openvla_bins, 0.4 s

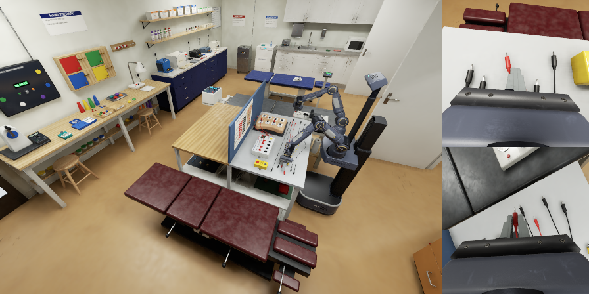R 917 -444 2225, 18 37 91, 71 60 -38, 11. L 574 206 1684, -29 95 -3, -90 -27 34, 0. Base. Camera 1270, -2 -76 -64

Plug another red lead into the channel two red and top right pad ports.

128 128 128 128 128 128 0 129 95 134 128 143 141 46 128 128 128
